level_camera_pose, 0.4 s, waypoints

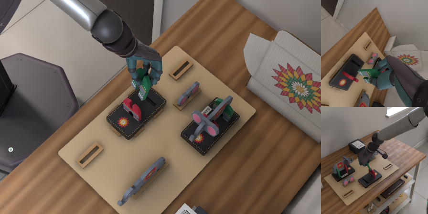R 9 1127 595, 6 88 -48, 75 28 60, 6, tips 16 36 124, 21 57 126, 4 56 125, -13 53 122, -28 53 109. Camera 1318, 5 91 42, 100 -5 0
R502782399506588452575528560006t500500500i500500500m500500500r500500500l500500500

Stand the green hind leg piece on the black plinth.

R509794406513589456554531578000t498513496i499492498m500498499r501497499
